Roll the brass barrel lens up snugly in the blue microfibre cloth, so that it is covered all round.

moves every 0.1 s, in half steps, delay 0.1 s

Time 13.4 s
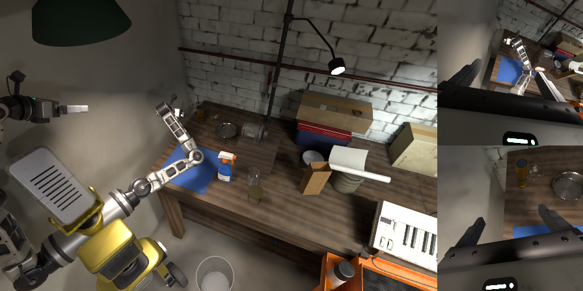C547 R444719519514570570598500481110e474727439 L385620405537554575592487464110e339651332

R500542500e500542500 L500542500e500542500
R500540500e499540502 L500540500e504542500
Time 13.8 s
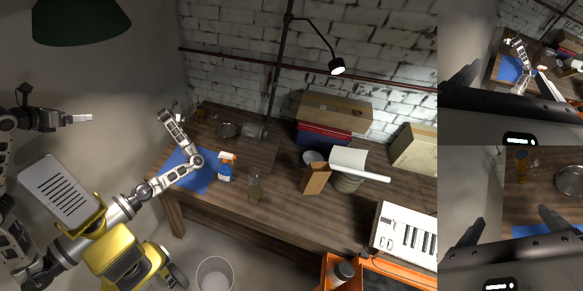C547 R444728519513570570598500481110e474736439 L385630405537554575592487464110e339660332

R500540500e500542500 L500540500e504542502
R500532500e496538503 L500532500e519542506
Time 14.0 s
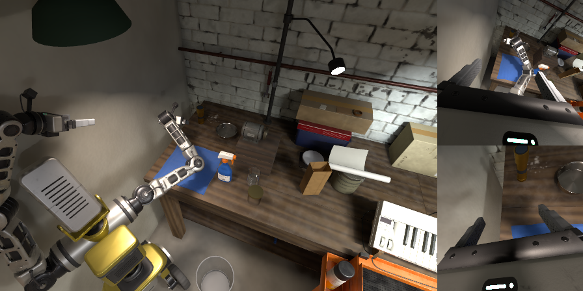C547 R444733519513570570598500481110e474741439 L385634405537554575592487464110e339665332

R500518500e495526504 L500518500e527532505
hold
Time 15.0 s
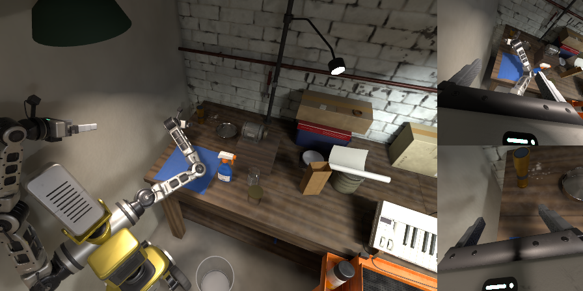C547 R450741528513560579599501483110e476747437 L385637405537554575592487464110e343669333

R562538579539494496500
R565538574540494494500 L500500500
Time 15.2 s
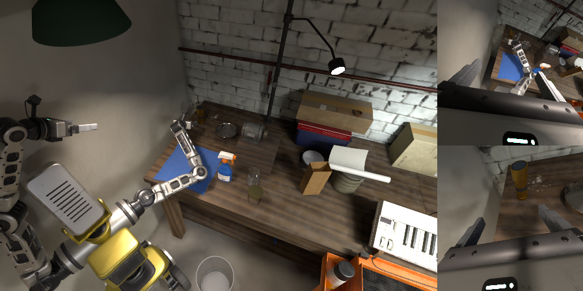C547 R458746539512546588599502485110e479751432 L385637405537554575592487464110e342668333

R569536567541494492500e510528478
R565532556536496492500e503526486
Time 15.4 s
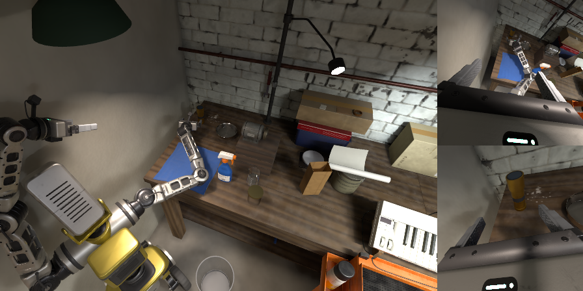C547 R465750547511532594599501488110e480754429 L385637405537554575592487464110e343669333

R542520532523496494500e500520491
R513506509510498499500e500508496
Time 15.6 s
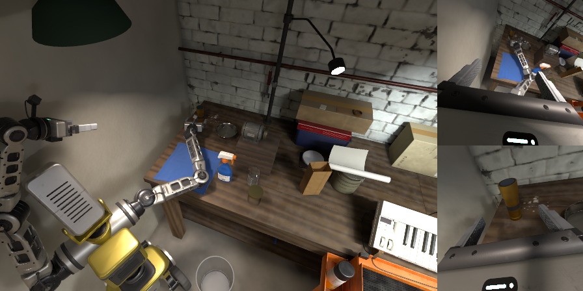C547 R470752550511525596599500488110e480755429 L385637406537554575592487464110e343669333

hold
hold
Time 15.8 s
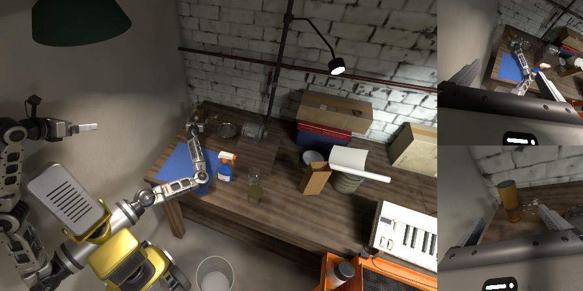C547 R470752550510522597599500489110e480756428 L385637405537554575592487464110e343669333

hold
hold
R503512533497506501493
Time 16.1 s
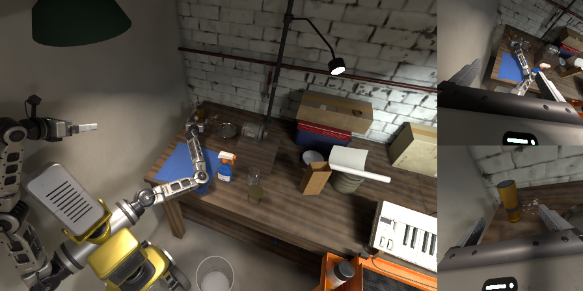C547 R470752550511522597599500489110e480756428 L385637405537554575592487464110e343669333

R506522565496512500485
R504526577496514500500
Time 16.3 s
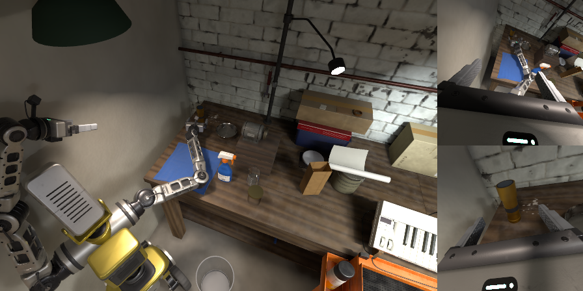C547 R471754555513523596599500486097e477752434 L385637405537554575592487464110e343669333

R507526575495516502493
R509524575495516502500
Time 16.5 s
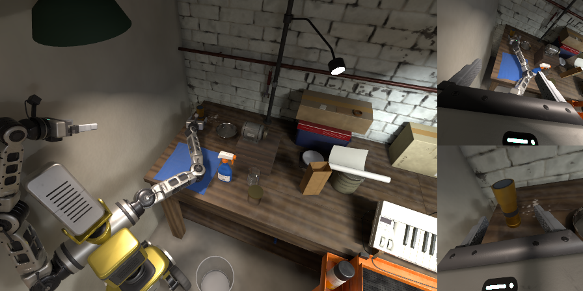C547 R472757563518525595598500481088e472746442 L385637406537554575592487464110e343669333

R509520571496516500484
R506512556e415458561
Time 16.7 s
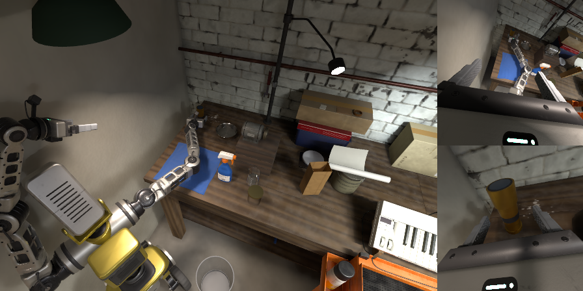C547 R473759569522527594597500477088e468741446 L385637405537554575592487464110e343669333

R503508536500504500486e433490539
R502508517e464504519
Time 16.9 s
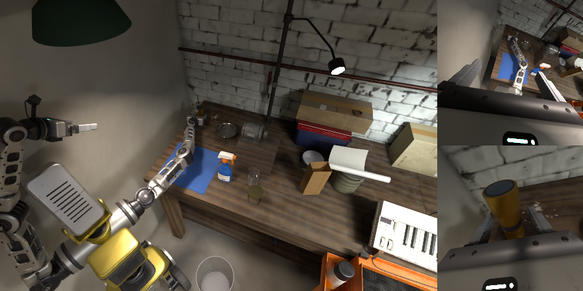C547 R474761576526528592596499473059e455736455 L385637405537554575592487464110e343669333

R500500509500500500482e485506508
R500500504500500500500
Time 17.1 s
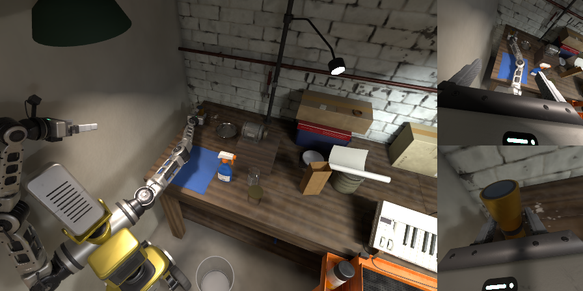C547 R474761578527528592596500472051e453737456 L385637405537554575592487464110e343669333

hold
hold
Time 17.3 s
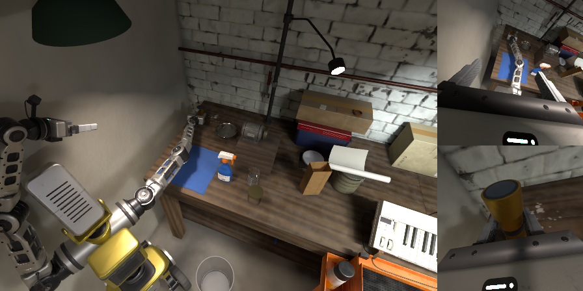C547 R474761578527528592596500472051e453737456 L385637405537554575592487464110e343669333

hold
R497474496
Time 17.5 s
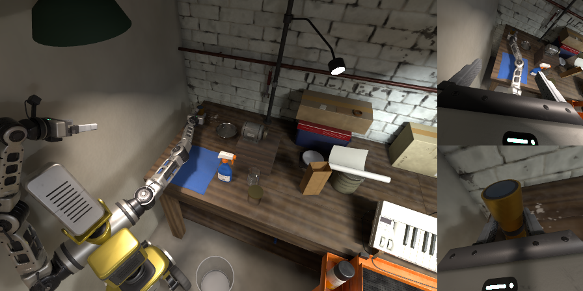C547 R474761578527528592596499472051e453737456 L385637405537554575592487464110e343669333

R496448486
R491442466
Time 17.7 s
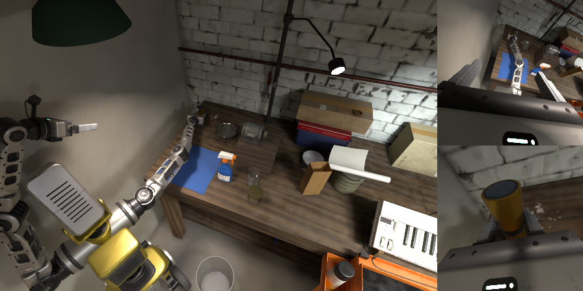C547 R473758578527528592596500472051e456736454 L385638406537555575592487464110e343669333

R486450447
R481458430501500503500
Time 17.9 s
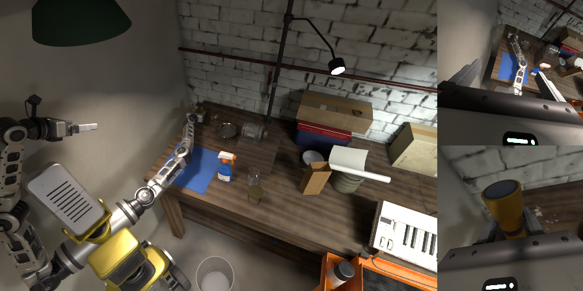C547 R472753573527528592596500472051e464738449 L385637405537554575592487464110e343669333

R476462414497502505500
R476474410492508511500
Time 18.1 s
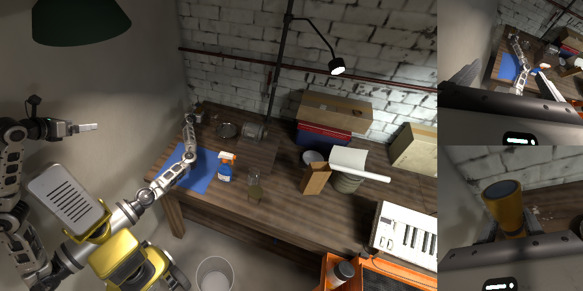C547 R470749565527529592596501472051e471743443 L385638406537555575592487464110e343669333

R481492417486514517500
R484510432482516524500
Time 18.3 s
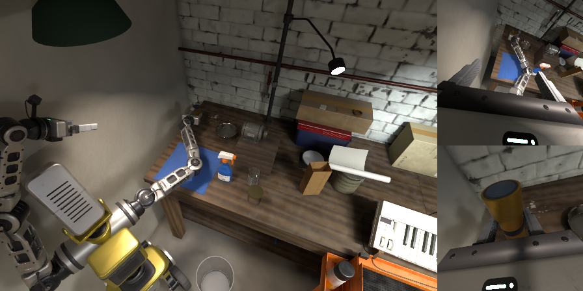C547 R468747558528532590595503469051e473745440 L385637405537555575592487464110e343669333

R486520442481518526500
R485522448479518527500
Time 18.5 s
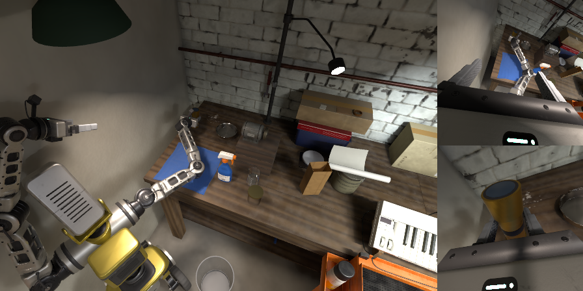C547 R466748548530543585592511462051e475747438 L385637406537555575592487464110e343669333

R485522448479518527500
R481520447479518527500
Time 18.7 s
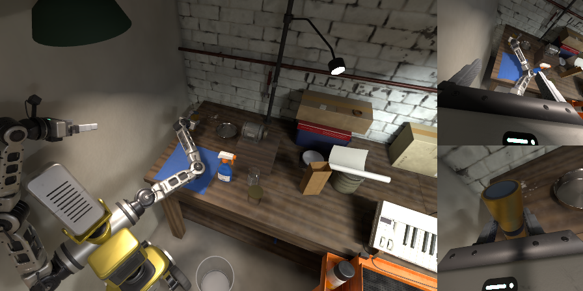C547 R465751543531552579587517454051e476747437 L385637406537555575592487464110e343669333

R480518444480518525500
R476516444478518524500
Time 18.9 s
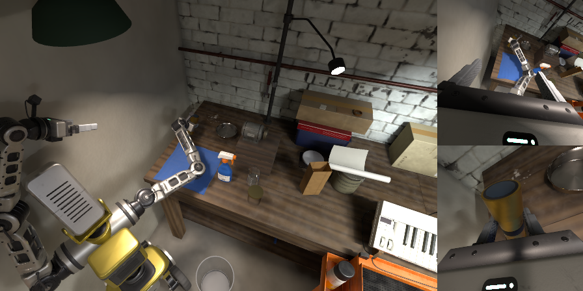C547 R463752539531559575584520449051e476747437 L385637406537555575592487464110e343669333

R472516442477518526500
R469514440479518527500
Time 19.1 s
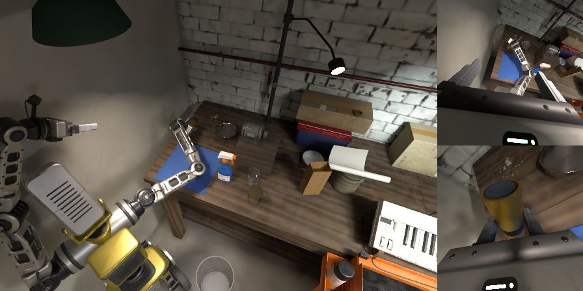C547 R460755531529570566577524440051e476747437 L385637406537555575592487464110e343669333

R467510439480518525500
R465508438478518524500e495504504
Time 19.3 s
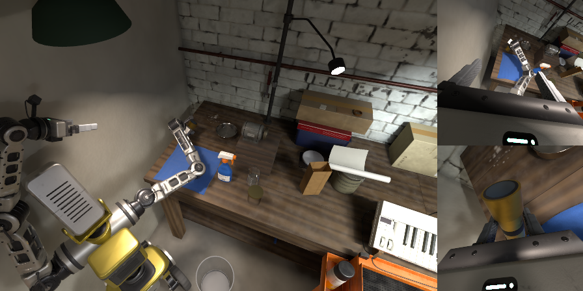C547 R457756525526577558570527434051e476747437 L385637406537554575592487464110e343669333

R462506436477518526500e494502506
R458504434477518526500e494502506
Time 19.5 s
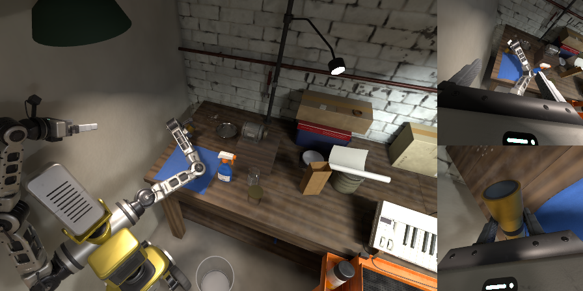C547 R453757518522584550563527427051e475747438 L385637406537554575592487464110e343669333

R456500433477518526500
R454496434477518526500
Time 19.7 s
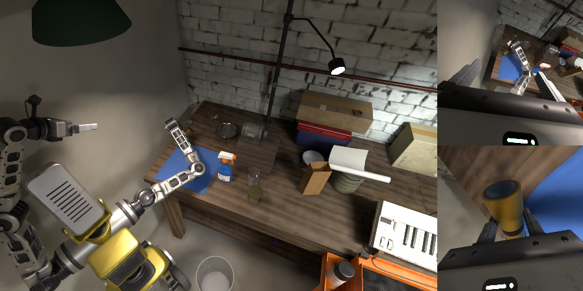C547 R450758513518588544557527423051e475748438 L385637406537554575592487464110e343669333

R453494436478518524500
R451492435476520523500e505478498
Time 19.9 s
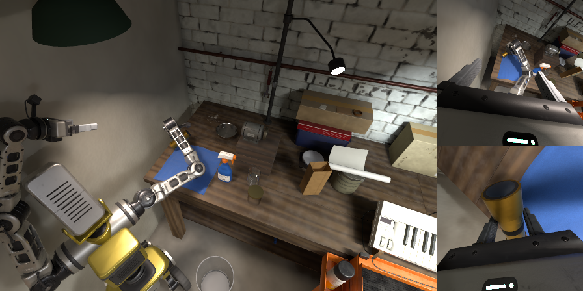C547 R444758504510594534547525416051e475747438 L385637406537554575592487464110e343669333

R449488434475520525500e514466491
R448484433475518525500e514464491
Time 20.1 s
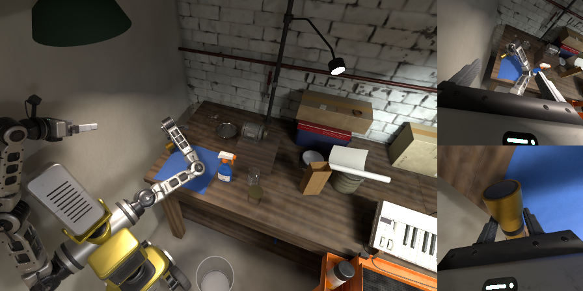C547 R440757499506596528541523412051e475746438 L385638406537555575592487464110e343669333

R447480435477518526500e507472495
R446476437475518525500e504478500
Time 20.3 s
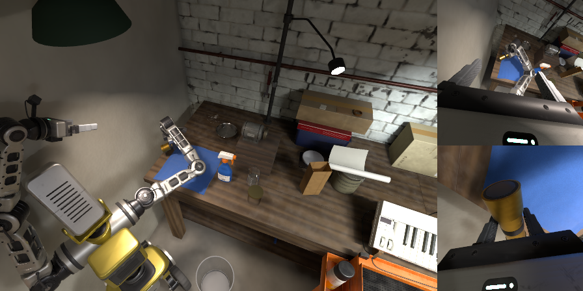C547 R435756492498598519533519408051e477742437 L385637405537554575592487464110e343669333

R445474438475518525500e500484500 Le500502500
R443472437475518525500e498490504
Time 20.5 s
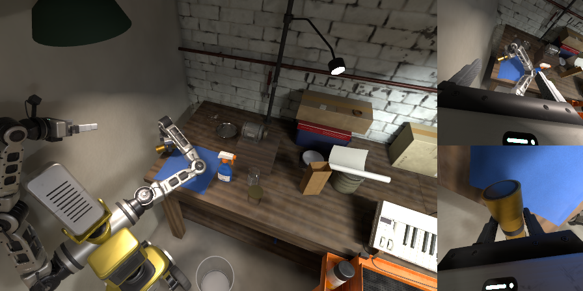C547 R428753484488599509524512404051e477739436 L385637406537555575592487464110e342669333

R443472437475518525500e498492499
R454476450481514519500e501492498 Le502500501
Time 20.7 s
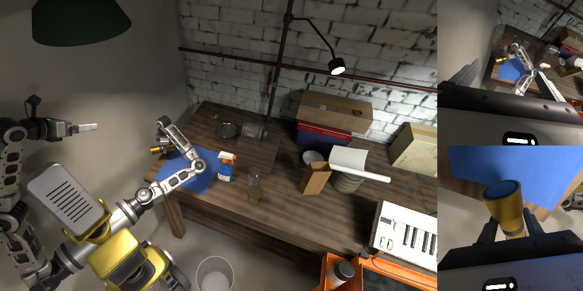C547 R424751479482598504518507402051e477739437 L385638406537554575592487464110e343669333

R477488476490508510500
R492496493
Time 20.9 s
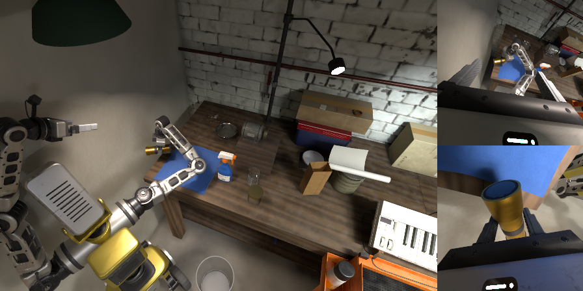C547 R418748472474596498512501401051e477738436 L385637405537554575592487464110e343669333

hold
hold
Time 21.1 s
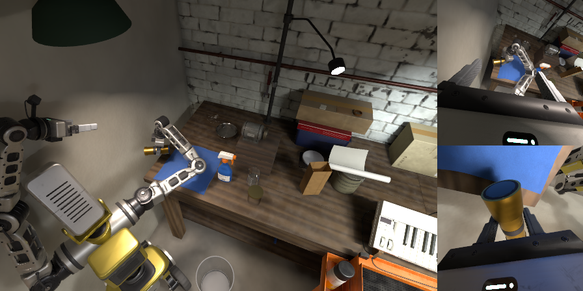C547 R418748472473596497511501401051e477738436 L385637406537554575592487464110e343669333

hold
B500500499
B500500492
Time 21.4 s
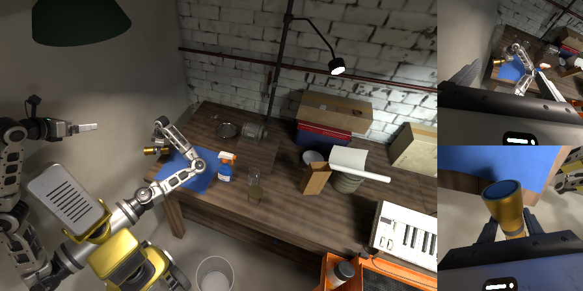C547 R418748472473596497511500401051e477738436 L385637405537554575592487464110e343669333

R500498500 B500500479
B500500463
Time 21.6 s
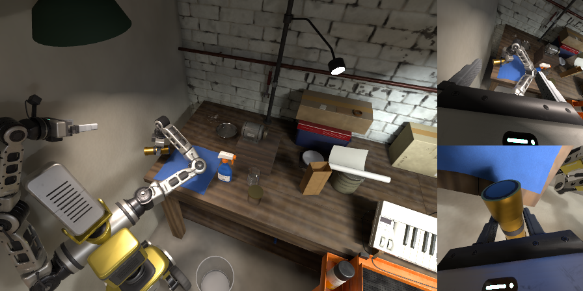C547 R419748472473596498511500401051e478738436 L386637406538554575592487463110e343669333

R503498499 L503500499 B500500449
R503498499 B500500439
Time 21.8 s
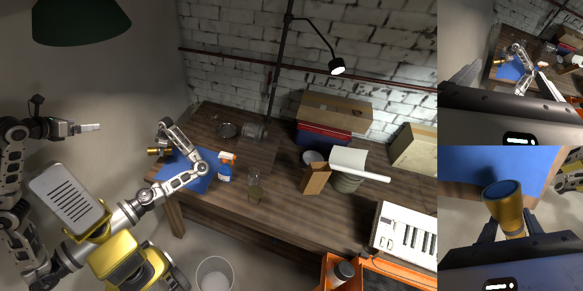C547 R428748470473596499504500400051e487738427 L390637406543554572589487457110e342669338

R503498499 B500500432
B500500428
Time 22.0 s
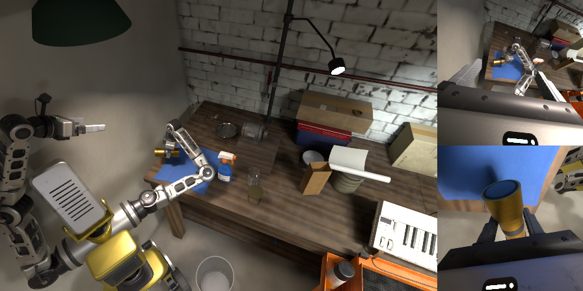C547 R440748466473596502494500400051e495738417 L397637406549554568585487449110e342669343

B500500427
B500500431
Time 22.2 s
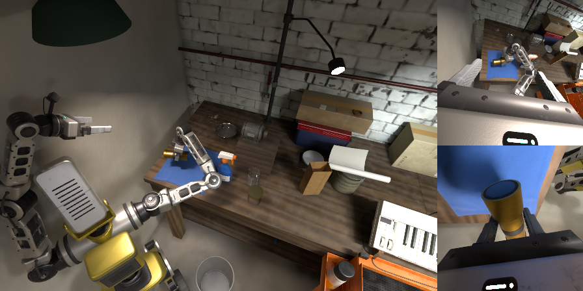C547 R454748460473596505483500401051e503738405 L404637405557554562579487440110e343669348

B500500438
B500500448
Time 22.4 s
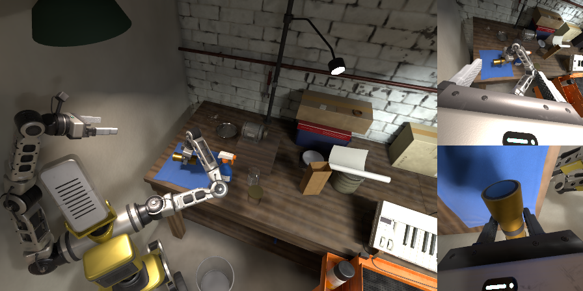C547 R466748453474596508473500404051e509738394 L411638403563555556572487432110e344669353

B500500461
B500500476
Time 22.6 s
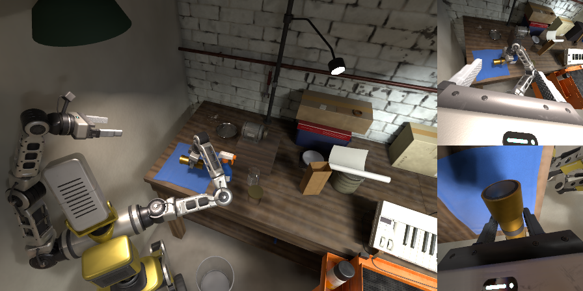C547 R474748447474596510466500406051e512738386 L415638401567555551567487427110e345669356

R497496501
L497500501
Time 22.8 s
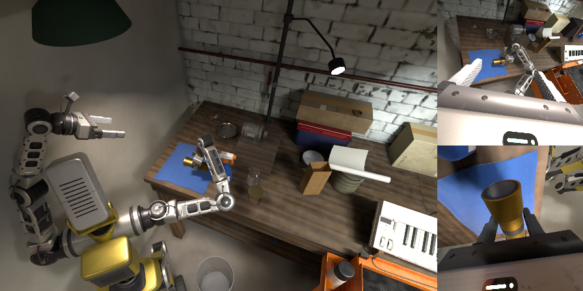C547 R477748444475596510463500407051e513738384 L417637401568555549565487425110e345669357

R497498501
hold
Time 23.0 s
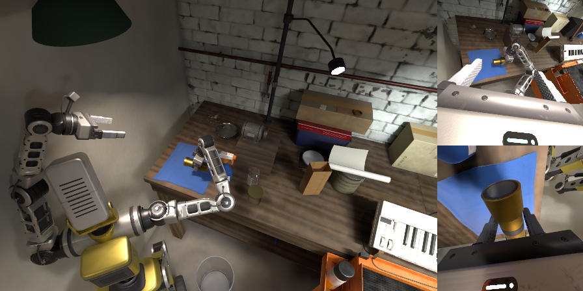C547 R477748445475596510463500407051e512738385 L417638401568555549565487425110e345669356

hold
hold
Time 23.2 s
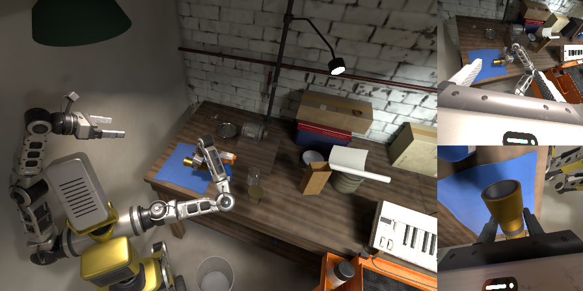C547 R477748445475596510464500407051e512738385 L417638401568554549565487425110e345669356

R495502502
R468524517
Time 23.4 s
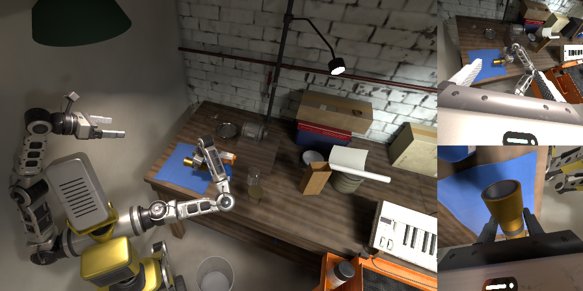C547 R476748445475596510464500407051e512738385 L417638401568554549565487425110e345669356

R438548535
R423560542
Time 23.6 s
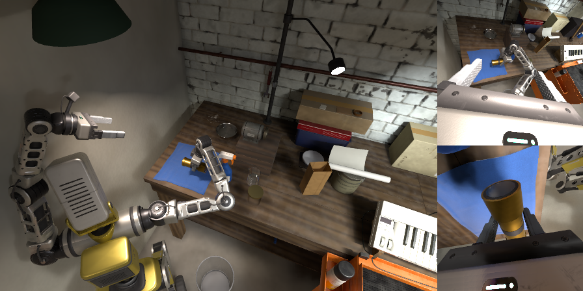C547 R470753448475596510464500407051e512737387 L417638401568554549565487425110e345669356

R424562541
R435570533
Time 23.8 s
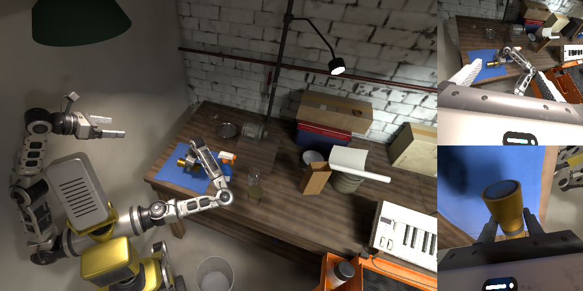C547 R464759452475596510464500407051e511737389 L417638401568554549565487425110e345669356

R450576525
R474566515
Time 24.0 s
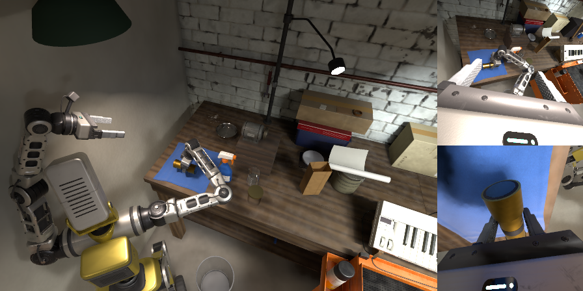C547 R456769456475596510464500407051e510737394 L417638401568554549565487425110e345669356

R493548505500500500525
R500522500
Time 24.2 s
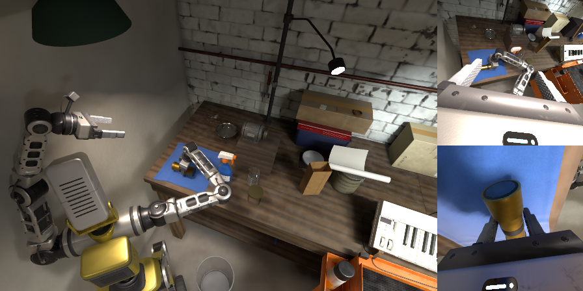C547 R455774457475596510464500407072e510737394 L417637401568554549565487425110e345669356

hold
hold
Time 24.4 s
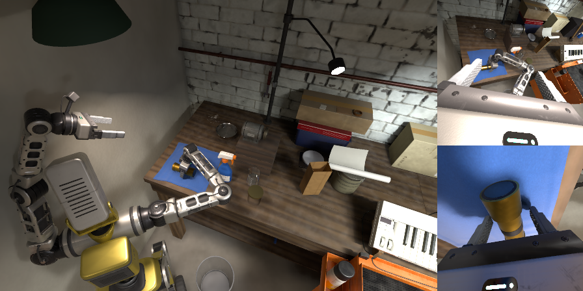C547 R455775457475596510464500407076e510737394 L417638401568554549565487425110e345669356

R501496498
R500472500
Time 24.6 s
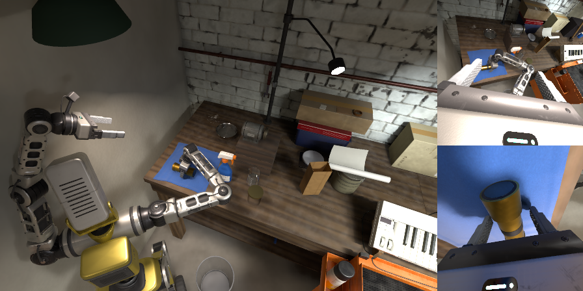C547 R455775457475596510464500407076e510737394 L417638401568554549565487425110e345669357

R500446500500500500497
R497434494499500497500
